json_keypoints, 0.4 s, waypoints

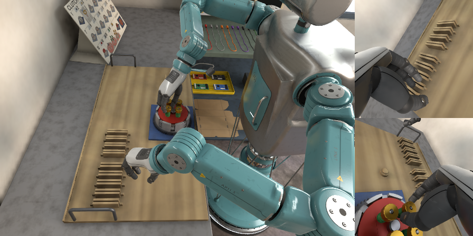R 467 59 962, 2 3 -100, 74 67 4, 11, tips 15 28 124, 15 65 126, 6 44 74. L 539 338 975, 0 1 -100, -90 44 0, 25, tips 15 -27 124, 24 -67 125, 6 -67 125. Base. Camera 508 676 1552, -8 -69 -72, -100 4 8
{"right": {"points": [464.5, 55.3, 1082.3, 455.4, 48.8, 961.9, 478.3, 69.4, 963.0], "thumb": [14.9, 28.3, 124.1], "index": [15.2, 64.8, 126.2], "middle": [6.2, 43.6, 73.9]}, "left": {"points": [539.0, 336.8, 1095.1, 519.0, 348.3, 975.2, 559.5, 328.4, 975.0], "thumb": [15.3, -26.7, 124.3], "index": [24.0, -66.8, 125.2], "middle": [6.3, -66.8, 124.9]}, "base": [0.0, 0.0, 0.000]}

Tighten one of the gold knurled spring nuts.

{"right": {"points": [465.3, 54.3, 1082.6, 455.7, 47.1, 962.1, 479.8, 68.6, 963.3], "thumb": [1.9, 28.6, 124.1], "index": [27.3, 65.1, 126.1], "middle": [6.1, 43.5, 73.9]}, "left": {"points": [539.1, 336.6, 1095.1, 518.9, 348.2, 975.2, 559.7, 328.0, 975.1], "thumb": [15.0, -26.4, 124.3], "index": [24.0, -66.9, 125.2], "middle": [5.8, -66.4, 124.8]}, "base": [-0.1, -0.2, 0.000]}
